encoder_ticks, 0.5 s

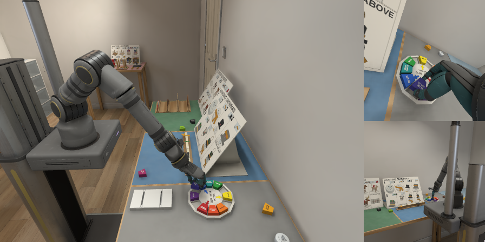R joints 36 45 18 106 47 -11 -42, 538 -157 830, 7 14 -99, 85 -52 -1, 16, tips 13 18 105, 13 56 105, 6 38 53. Torso joints 579. Base. Camera 484 -692 1386, 0 88 -47, 100 -2 -2
2455,2565,2247,3250,2578,1927,1575,16,13,18,105,13,56,105,6,38,53,579,0,0,2048

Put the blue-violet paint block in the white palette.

2515,2598,2302,3247,2521,1906,1595,1,14,33,101,14,43,101,6,37,54,579,0,0,2048
